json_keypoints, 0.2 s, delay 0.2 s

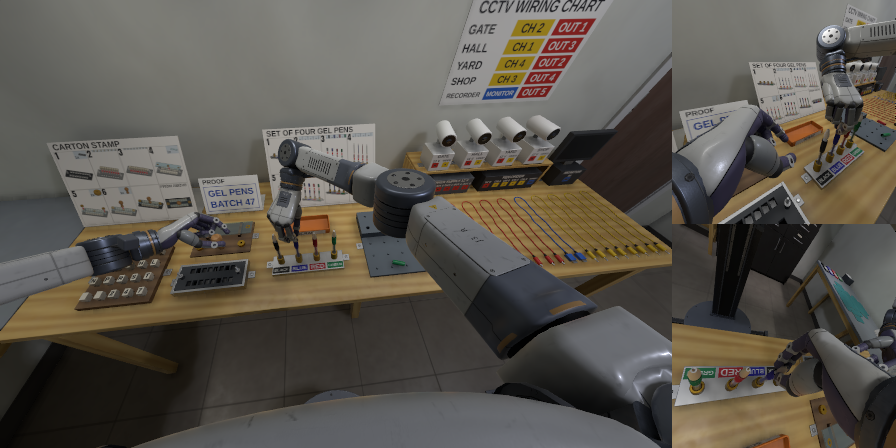R 542 63 142, -6 -4 -100, -87 49 3, 4, tips 14 37 124, 23 55 125, 7 58 126, -10 41 61, -21 40 55. L 533 249 175, 3 -73 -68, -92 24 -30, 10, tips 15 -29 124, 15 -64 125, 7 -44 74, -10 -40 66, -21 -39 60. Base. Head -7 49. Camera 128 -9 650, 66 -8 -75, -12 -99 0
{"right": {"points": [549.7, 67.3, 261.7, 552.7, 56.6, 141.6, 531.6, 68.6, 142.4], "thumb": [14.2, 37.4, 123.9], "index": [23.5, 55.5, 125.4], "middle": [6.5, 57.9, 125.6], "ring": [-10.0, 41.4, 60.7], "little": [-21.4, 40.3, 55.3]}, "left": {"points": [529.8, 336.8, 256.6, 519.5, 252.6, 170.4, 547.2, 245.3, 179.4], "thumb": [15.2, -29.0, 124.0], "index": [15.4, -64.3, 124.9], "middle": [6.5, -43.7, 74.1], "ring": [-9.9, -40.1, 66.0], "little": [-21.0, -39.0, 59.5]}, "base": [0.0, 0.0, 0.000], "head": [-0.120, 0.849]}

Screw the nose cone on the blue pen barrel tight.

{"right": {"points": [549.4, 67.7, 261.7, 550.7, 57.9, 141.7, 533.3, 67.8, 142.4], "thumb": [14.3, 41.7, 122.6], "index": [23.3, 53.6, 124.6], "middle": [6.0, 55.5, 124.6], "ring": [-10.1, 41.1, 60.7], "little": [-21.1, 40.3, 55.3]}, "left": {"points": [529.9, 336.8, 256.5, 519.5, 252.6, 170.2, 547.4, 245.2, 179.3], "thumb": [15.2, -28.5, 124.0], "index": [15.3, -64.4, 124.8], "middle": [6.4, -43.6, 73.4], "little": [-20.7, -39.0, 59.6]}, "base": [0.0, -0.1, 0.000]}
